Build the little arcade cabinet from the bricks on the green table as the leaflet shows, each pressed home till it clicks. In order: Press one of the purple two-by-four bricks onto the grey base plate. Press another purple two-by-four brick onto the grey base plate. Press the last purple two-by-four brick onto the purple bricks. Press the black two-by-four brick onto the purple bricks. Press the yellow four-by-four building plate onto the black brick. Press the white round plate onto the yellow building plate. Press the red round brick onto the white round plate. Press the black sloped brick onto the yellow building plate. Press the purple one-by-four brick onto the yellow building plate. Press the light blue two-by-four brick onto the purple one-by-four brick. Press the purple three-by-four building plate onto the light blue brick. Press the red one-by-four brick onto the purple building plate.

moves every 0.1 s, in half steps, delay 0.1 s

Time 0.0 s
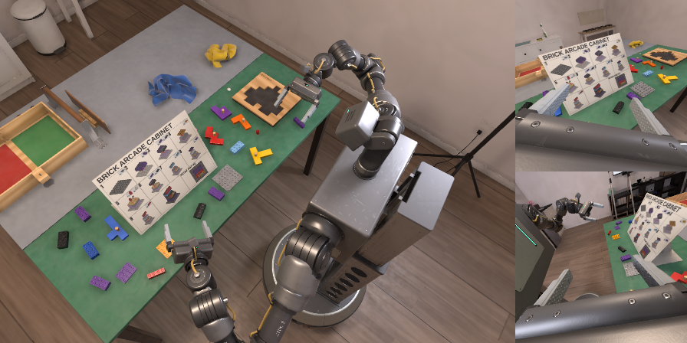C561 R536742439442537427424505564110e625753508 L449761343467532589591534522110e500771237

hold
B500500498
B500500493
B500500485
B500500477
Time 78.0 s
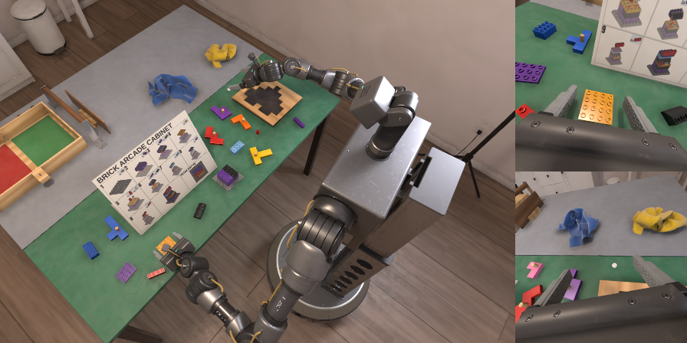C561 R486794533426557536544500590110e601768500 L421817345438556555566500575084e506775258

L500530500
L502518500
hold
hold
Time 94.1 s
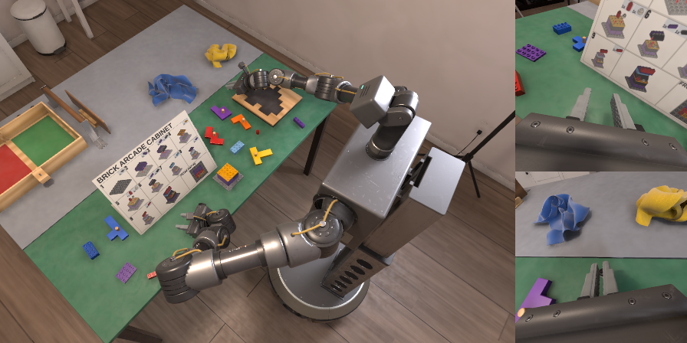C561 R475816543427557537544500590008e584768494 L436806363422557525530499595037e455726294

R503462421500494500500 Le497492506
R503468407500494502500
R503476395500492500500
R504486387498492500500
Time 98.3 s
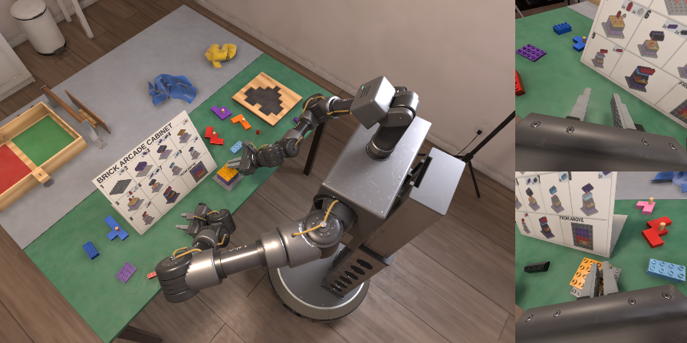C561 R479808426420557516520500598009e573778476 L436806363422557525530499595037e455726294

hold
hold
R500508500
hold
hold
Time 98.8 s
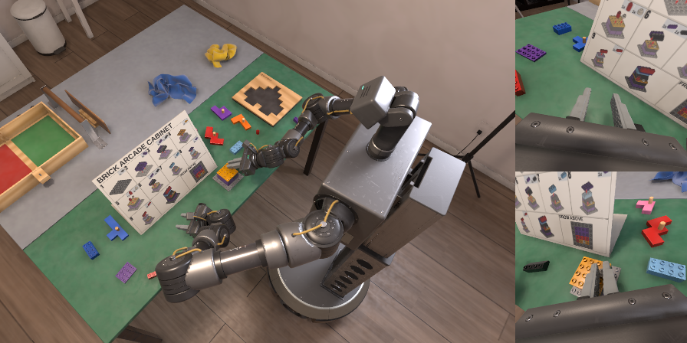C561 R480809426420557516520500598009e572778476 L436806363422557525530499595037e455726294

R500504500
R500502500500500500510
hold
hold
hold
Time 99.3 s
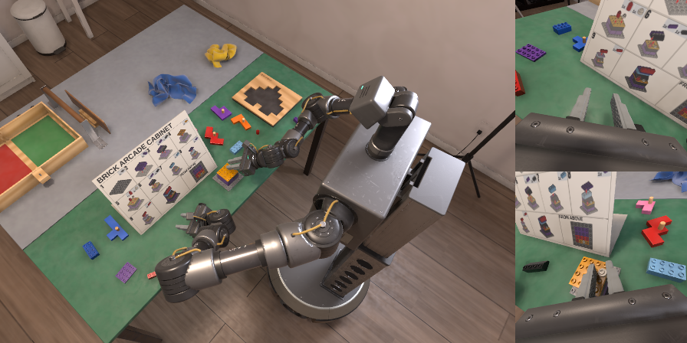C561 R480809426420557516520500598019e572777476 L436807363422557525530499595037e455726294

hold
R500498500
hold
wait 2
R504490503
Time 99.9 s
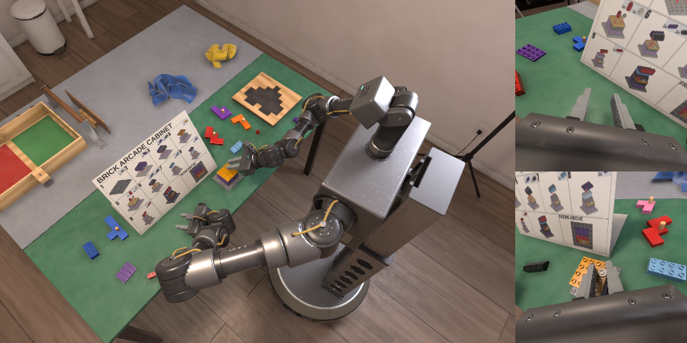C561 R480809426420557516520500598019e572778476 L436806363422557525530499595037e455726294

R505478509
R511472522
R520476536500500500517
R531482556
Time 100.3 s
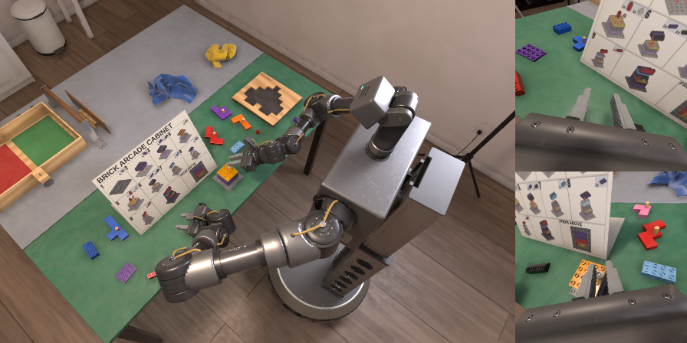C561 R481804429420557516520500598019e574777478 L436807363422557525530499595037e455726294

R539492571e579516535
R547504585e595516538
R550514589e596502542
R550520591500500502500e593486548
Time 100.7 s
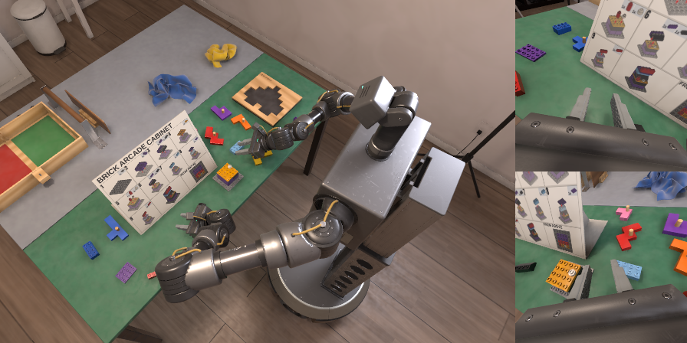C561 R490804445420557516520500598036e590780486 L436806363422557525530499595037e455726294

R551522594
R550522591
R548522589
R544522578
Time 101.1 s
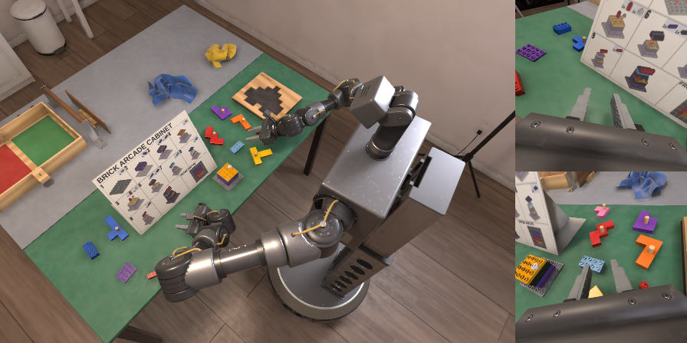C561 R501808465419556516520500598036e610775496 L436806363422557525530499595037e455726294

R538520567502500502500 L500500500
R526518549
R519514533
R509510518
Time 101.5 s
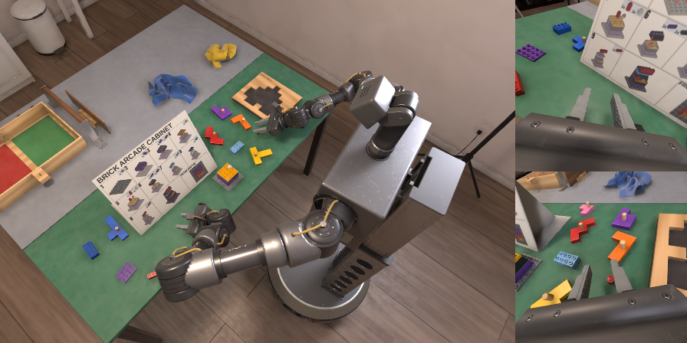C561 R509812477418556516520500598036e622769501 L436806363422557525530499595037e455726294

R505506509
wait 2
R500500500
hold
R500502500
R500510500
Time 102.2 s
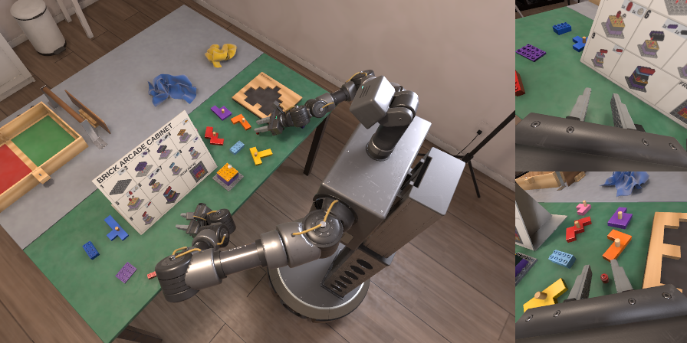C561 R510814479419556516520500598036e624768502 L436806363422557525530499595037e455726294

R498522498
R498530498
R500534500500502498500
R502524500
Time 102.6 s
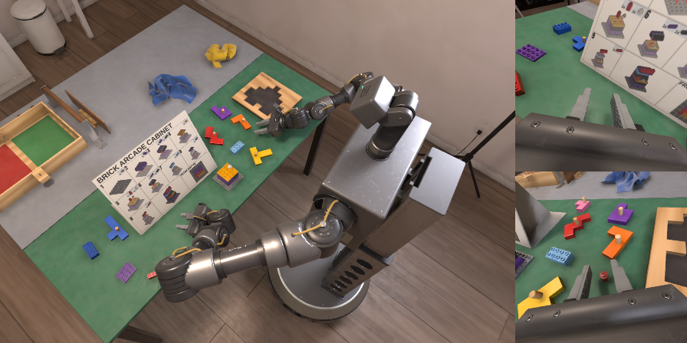C561 R509818479419556516520500598036e624771500 L436806363422557525530499595037e455726294

R500516500500500500500
R500506500
hold
hold
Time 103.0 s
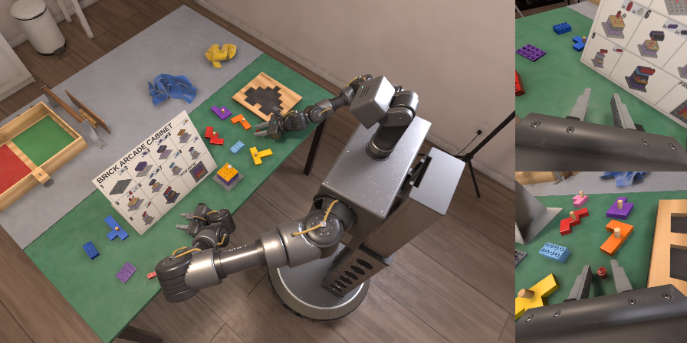C561 R509821479419556517520500598036e624772499 L436806363422557525530499595037e455726294

R500500500500500500465
hold
hold
hold
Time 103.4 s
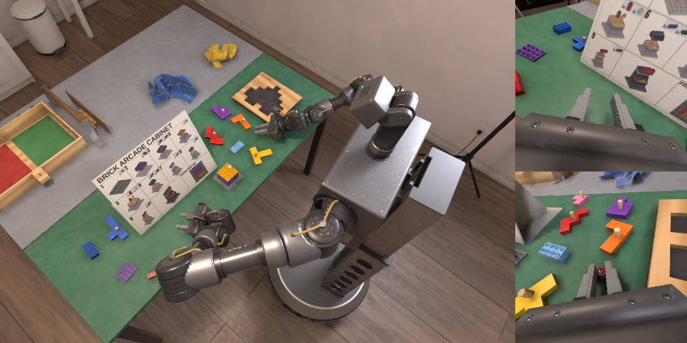C561 R509822479419556517520500598016e624772499 L436807363422557525530499595037e455726294

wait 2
R497492493
R494484487
R486476473
R478472460
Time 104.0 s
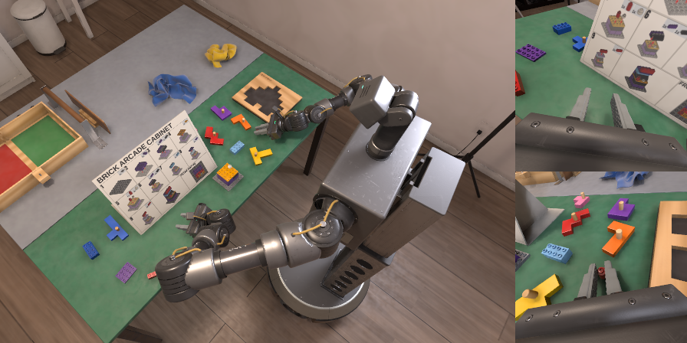C561 R509820478419556517520500598015e623772499 L436806363422557525530499595037e455726294

R471470444
R465468429
R462468423
R459468416e431528464
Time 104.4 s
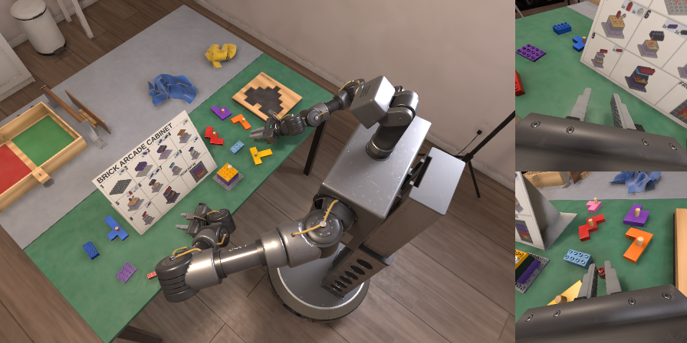C561 R503814466419556517520500598015e615777495 L436806363422557525530499595037e455726294

R460468412e426528457
R462470411
R466472411
R468472412
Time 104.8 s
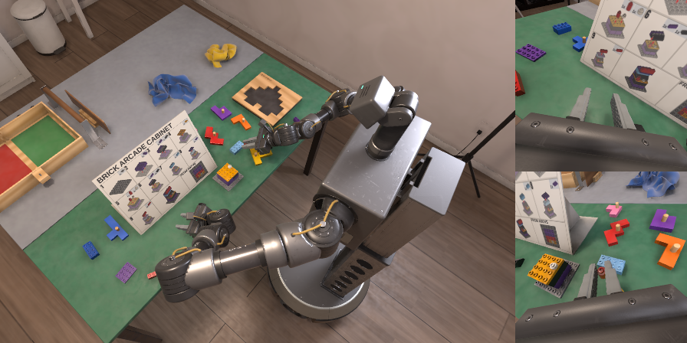C561 R494807448419556517520500598015e599783486 L436807363422557525530499595037e455726294

R470478414
R473486419500500500500
R478498434
R482506446
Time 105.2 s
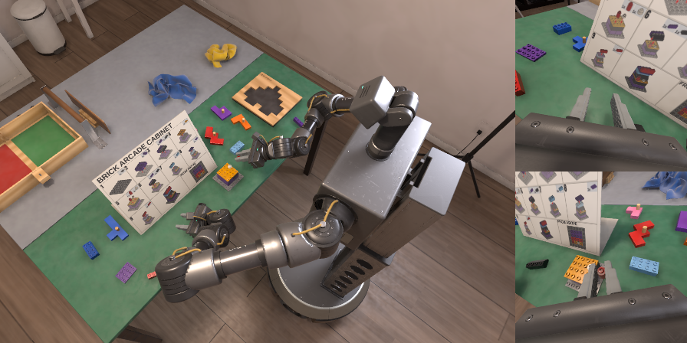C561 R488802430419556516520500598015e575777479 L436807363422557525530499595037e455726294

R489514466
R495516481
R499514492
R501508496
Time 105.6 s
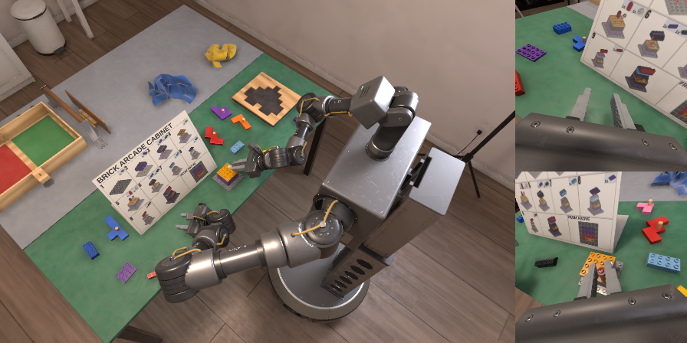C561 R485805421419556517520500598015e566775473 L436807363422557525530499595037e455726294

R500504498
hold
hold
hold
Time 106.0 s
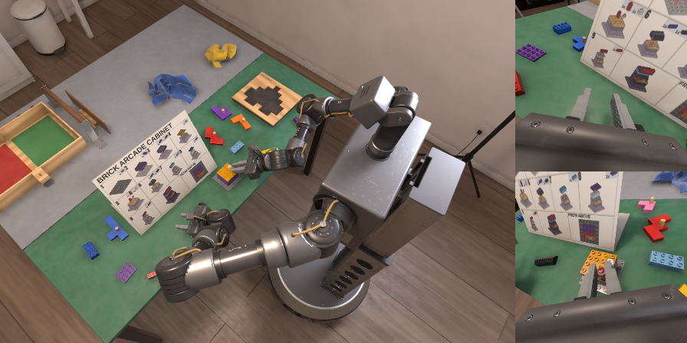C561 R485806421419556516520500598015e566775473 L436807363422557525530499595037e455726294

hold
R502504500
R502510502
R502510502
R500506500
R498504500
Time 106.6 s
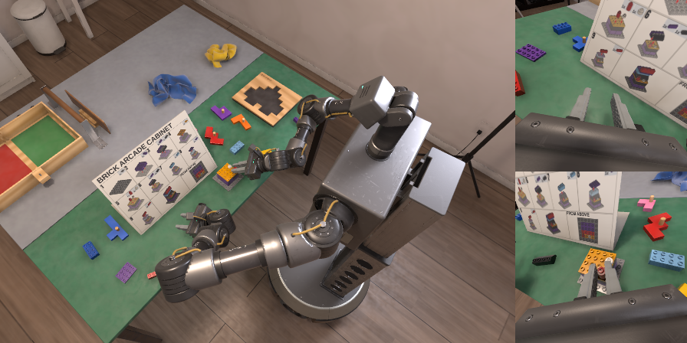C561 R485808421419556517520500598015e567776473 L436807363422557525530499595037e455726294

R498504500
R502504498
R505504497
R504506501
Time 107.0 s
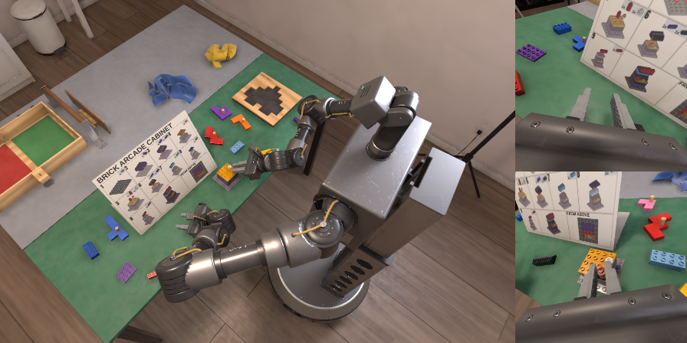C561 R485808421418555517520500598015e567776473 L436806363422557525530499595037e455726294

R504506503
R501506504
R498506502
R500510500
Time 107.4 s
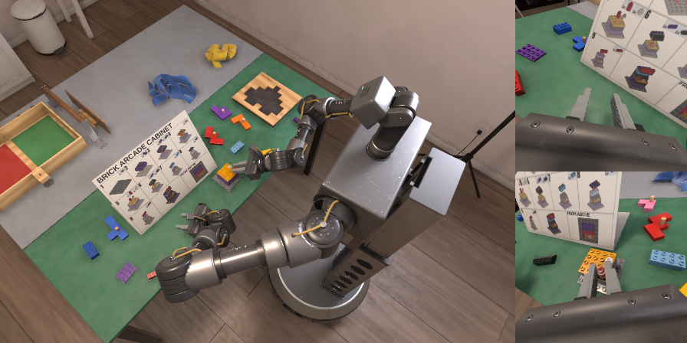C561 R485808421418555516520500598015e568777473 L436806363422557525530499595037e455726294

R502514500
R502516500
hold
hold
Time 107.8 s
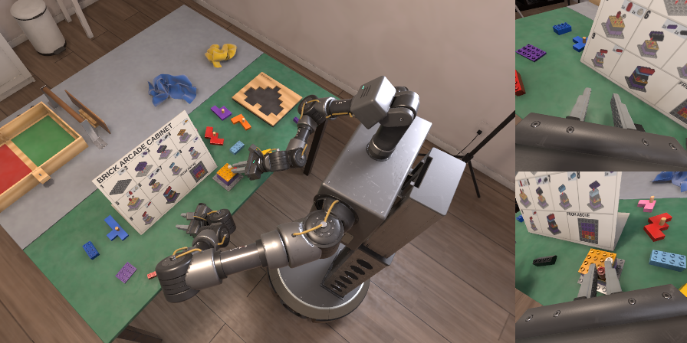C561 R485808421418555516520501598015e567776473 L436806363422557525530499595037e455726294

hold
hold
R502500500
R500492500
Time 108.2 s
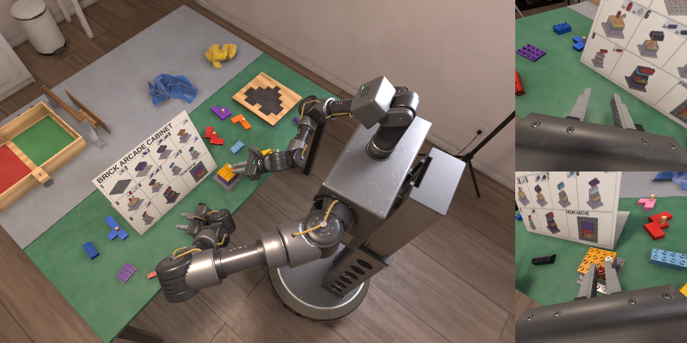C561 R485809421418555516520500598015e568777473 L436806363422557525530499595037e455726294

R500488500
R500488498
hold
R500496500
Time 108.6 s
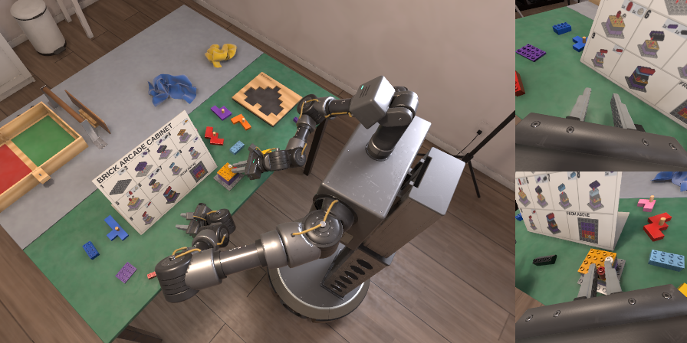C561 R485807421419556516520500598015e567776473 L436806363422557525530499595037e455726294

hold
hold
hold
R502502498501500506500
R504506499500500510500
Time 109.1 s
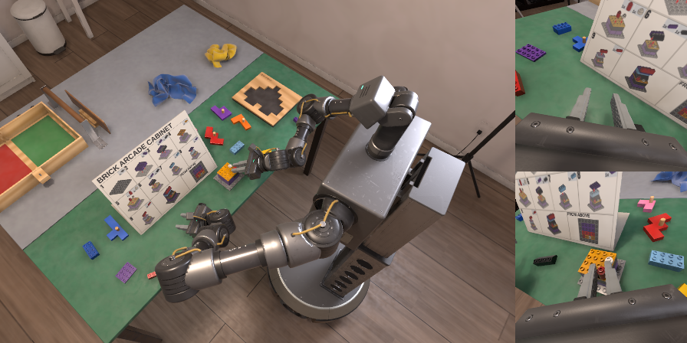C561 R485807421419556516520500598015e567776473 L436807363422557525530499595037e455726294

R506508501501500508500
R506508503501500506500e482486497
R504506503
R502508500502500502500
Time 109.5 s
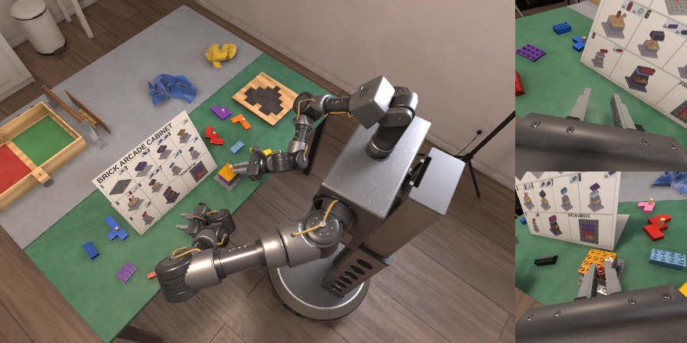C561 R486808421415551516520501598015e562771473 L436807363422557525530499595037e455726294

hold
hold
hold
R502502500
R502498500500500500510
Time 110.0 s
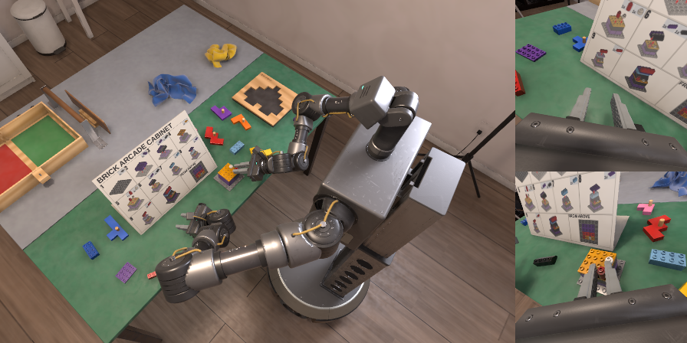C561 R486809421415549517520501598015e561771472 L436806363422557525530499595037e455726294

hold
R500498500
hold
hold
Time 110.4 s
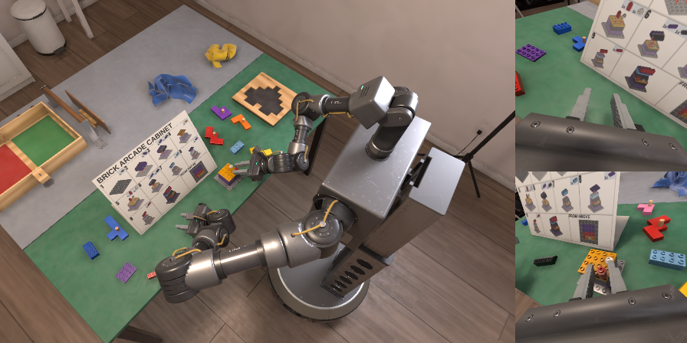C561 R486808421414549517520501598025e560771472 L436806363422557525530499595037e455726294

R500500500
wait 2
R502488500 L505502507
R503474505500498500500 L512504516
R511464510500496498500 L520508528
R521462520498494498500 L526510539500500502540
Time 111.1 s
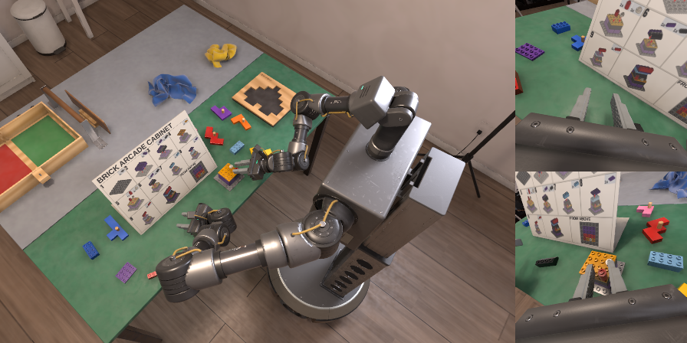C561 R486806421414549516519501598025e559769473 L437807365422557525530499595037e455728295

R533470534499488496500 L529512545500500502540
R541480545501484496500 L532512550500500500540
R551496549501482496500e611484601 L531514544500500500540
R555510548499480496500e606464596 L526512537500500500527
